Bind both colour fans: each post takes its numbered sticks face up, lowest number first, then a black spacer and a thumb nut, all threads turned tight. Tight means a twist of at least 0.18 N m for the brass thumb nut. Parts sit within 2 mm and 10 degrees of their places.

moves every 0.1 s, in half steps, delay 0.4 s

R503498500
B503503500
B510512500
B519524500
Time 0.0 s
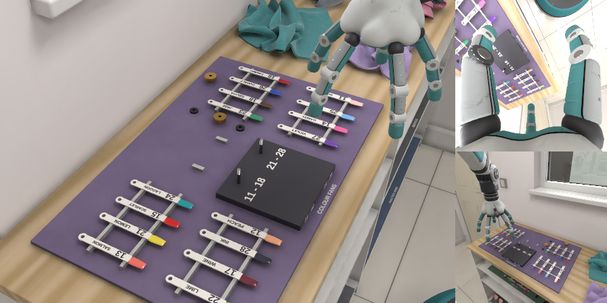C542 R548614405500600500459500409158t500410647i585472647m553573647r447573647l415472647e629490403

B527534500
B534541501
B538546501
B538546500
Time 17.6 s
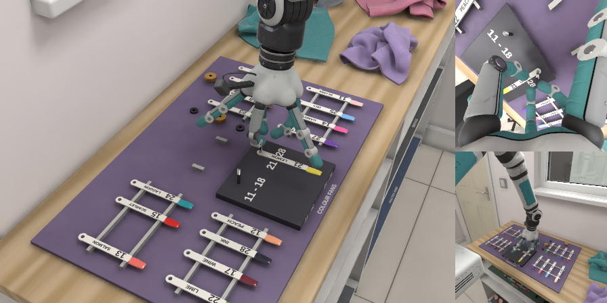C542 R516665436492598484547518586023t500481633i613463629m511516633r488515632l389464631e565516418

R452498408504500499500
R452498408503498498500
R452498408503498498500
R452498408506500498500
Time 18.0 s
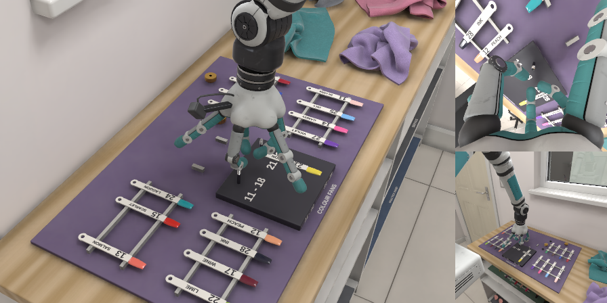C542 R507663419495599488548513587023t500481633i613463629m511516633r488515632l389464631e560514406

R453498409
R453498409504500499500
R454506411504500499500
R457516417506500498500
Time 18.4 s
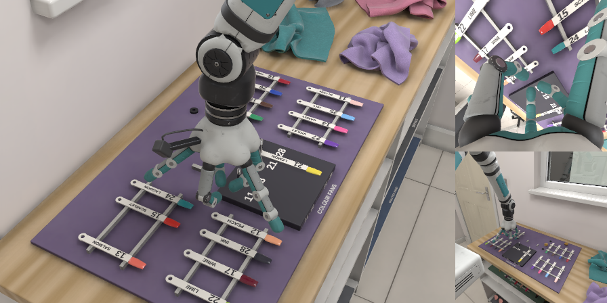C542 R496663399497600492547509588023t500481633i613463629m511516633r488515632l389464631e554516394

R466528435506500498500
R480536462504500499500
R493536482502500499500
R499528496
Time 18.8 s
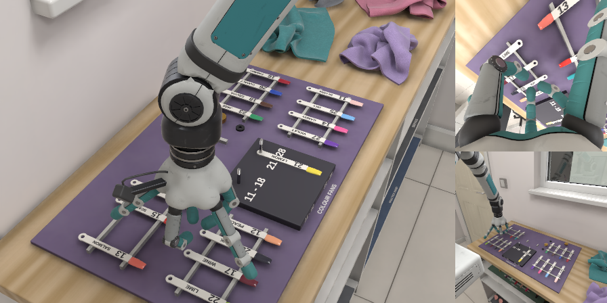C542 R486664379498600496548504588023t500481633i613463629m511516633r488515632l389464631e550521381

R502516499
hold
hold
hold
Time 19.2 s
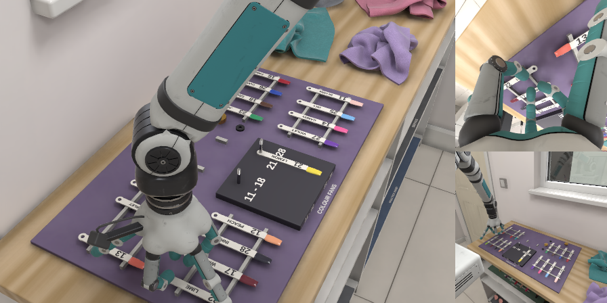C542 R480671370501600500548500588023t500481633i613463629m511516633r488515632l389464631e545529375

hold
hold
hold
hold
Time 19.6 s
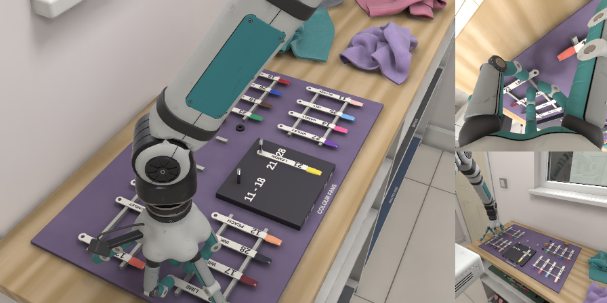C542 R480673369500600500548500588023t500481633i613463629m511516633r488515632l389464631e544531375

R501512502
R501524502
R502526503
R501516502
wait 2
Rr500501502
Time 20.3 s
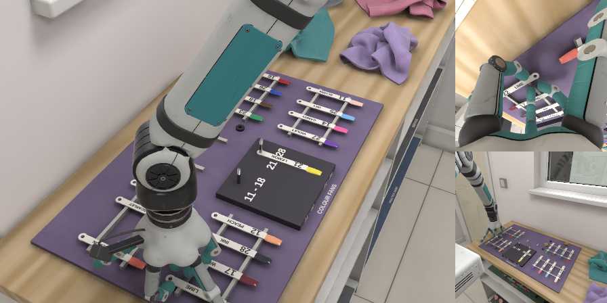C542 R480677369501600500548500588023t500481633i613463629m511516633r488515632l389464631e543533375

hold
Rt500502499m499498500l498500498
Rt500506500m497496500r502498502
Rm497496500
Rt500505500m497496500r502497502l498499498
Rt500505500m497496500r502497502
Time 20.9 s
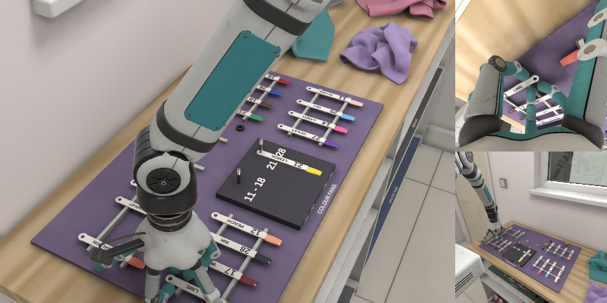C542 R480678370501600500548500588022t500481633i613463629m511516633r489515631l389464631e542535375

Rt500501499m497496499r499501501
Rt500502498i499500501m499499498r500501500
Rt500503497i497501503m499498497r501499499l501500501
Ri494502505l504501503
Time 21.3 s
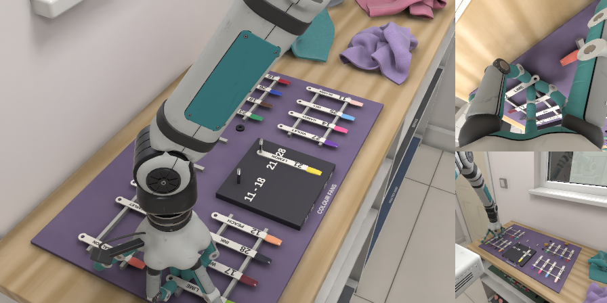C542 R480678370501600500548500588013t500486633i613463629m508512633r491513632l389464631e542535375

R503496500i494502505l505501504
R503486500i495502504l505501504
R502464503i494502505m499497498r501498499l506502505
R506442508498500501500i494502505
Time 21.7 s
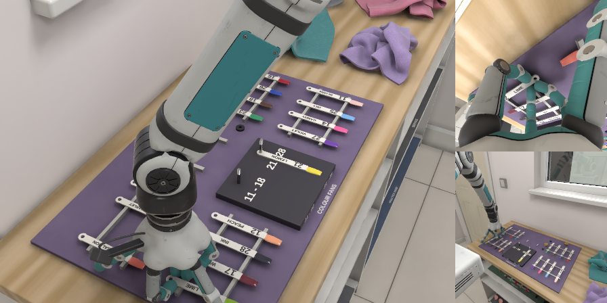C542 R480678369501600500548500588012t500487633i612464630m507512633r491513631l389464631e542535375

R517434527497500502500
R529442549497500502500i498501501m500498499l500501500
R539462571497500502500i501500499l499500499
R547482585496500501500i501500499r500498499l499500499
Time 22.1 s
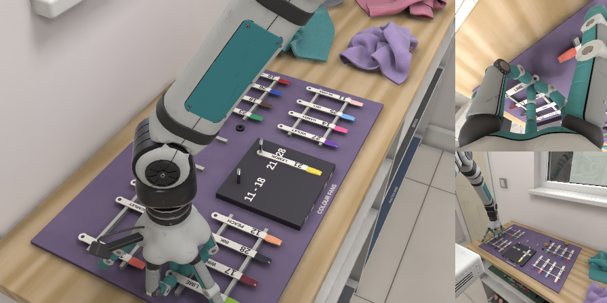C542 R480673370500600500548500588011t500488633i605466636m507511632r491513632l396466637e543532375

R552494591496500501500i498501501l501500501
R552496594l503501502
R554498593498500501500i497501502l502500501
R554498593498500501500i498500501l500500499
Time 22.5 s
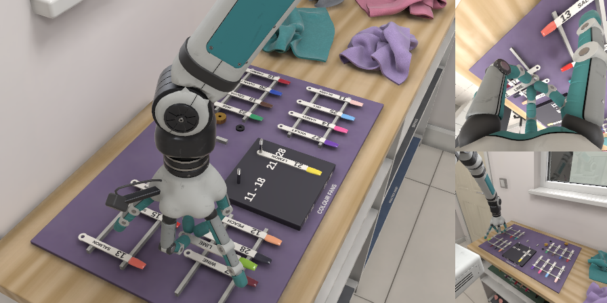C542 R486664381498600497548503588011t500487633i602467638m507511632r491513632l397467638e550521381

R551498592497500502500r500497498l501500500
R551498592l503501502
R554500593497500500500
R554498593498500501500
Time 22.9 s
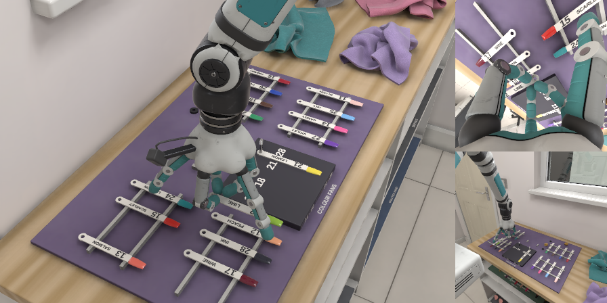C542 R497663401497600495548506588011t500487633i599468640m507511632r491513632l400467639e554516392

R551498590497500502500
R545498582
R537502565498500501500
R527504547498500501500
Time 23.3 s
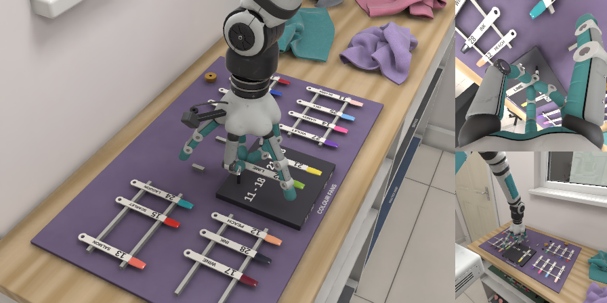C542 R508663421496600492547509588011t500487633i598468640m507511632r491512631l402468640e559514404

R518508529
R510508515m501498500
hold
R503500500
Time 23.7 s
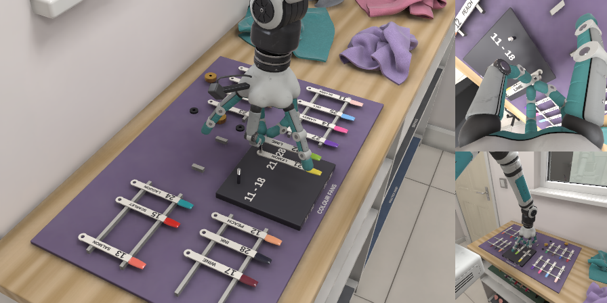C542 R516664436494599490547511587011t500487633i598468640m507511632r491512631l402468641e564514415

hold
hold
hold
hold
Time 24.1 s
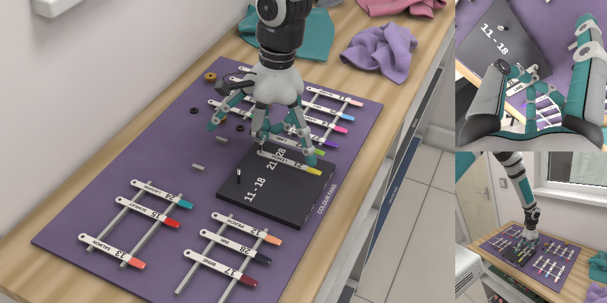C542 R517665439494599490547512587011t500487633i598468640m507511632r491512631l402468641e565515418

R500500500
hold
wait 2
R504502499489502506500
R503506500482502512500
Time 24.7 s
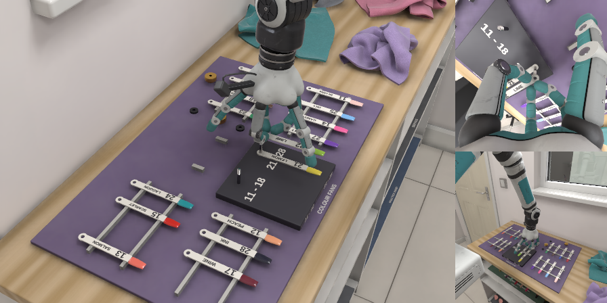C542 R517665439494599490547511587011t500487633i598468640m507511632r491512631l402468641e565515418

R502506503
R501504502497500505500
R502506499
R502508499m501499501
R503506500
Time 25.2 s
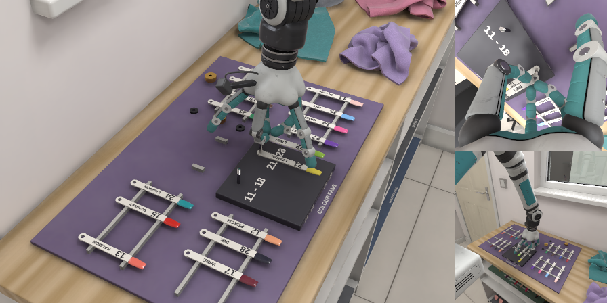C542 R517666439491598483547519586011t500487633i598468640m507511632r491512631l402468641e566516420

R503506500
hold
hold
hold
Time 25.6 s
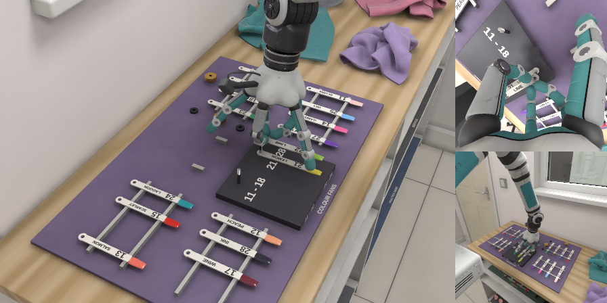C542 R517668439488598482547521586011t500487633i598468640m507511633r491512631l402468641e565518422

R502508499
R502516499
R503524500
R503524500
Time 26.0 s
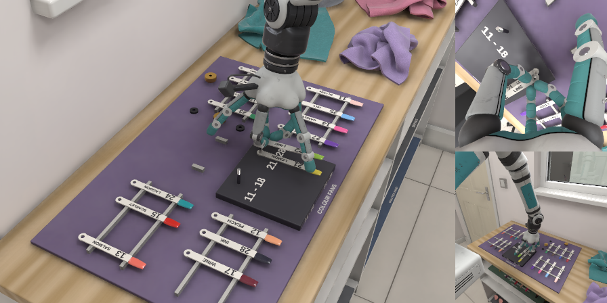C542 R517669439488598482547521586011t500487633i598468640m508511633r491512631l402468641e565518422

R503518500
R500510500m501498498
hold
hold
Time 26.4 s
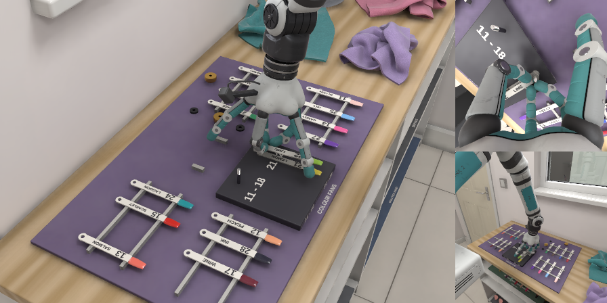C542 R517673439489598482547521586011t500487633i598468640m508511633r491512631l402468641e563521423

R503498500
hold
Rm501499500r500498500
Rt500501499m500499500r500499500
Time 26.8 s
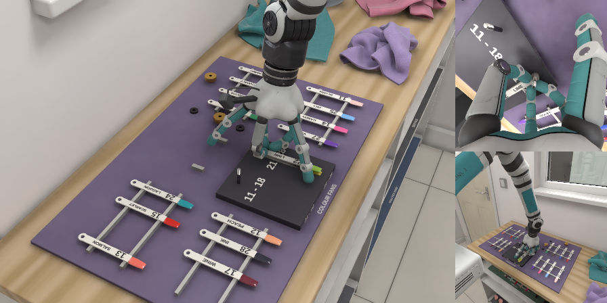C542 R517675439488598482547521586011t500487633i598468640m508511633r491512631l402468641e562523424

Rt500499500m500501500r500501500
Rr499501500
Rt500499500m501501500
Rt500496500i504499497m502503500r498503500l496499497
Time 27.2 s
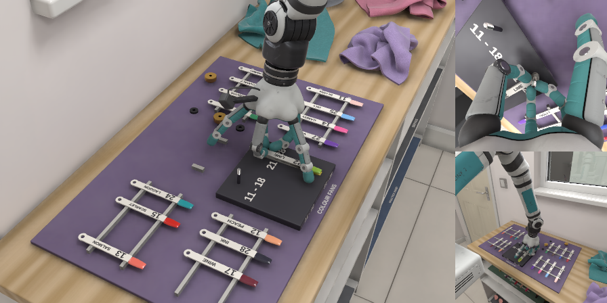C542 R517675439488598482547521586011t500487633i598468640m508511632r491512631l402468641e562523424

Rt500494500i509497494m503504500r497505501l491497493
Ri511497493r497504501l488496491
Ri509497493r499502501
Ri506498495r500499500l493498494
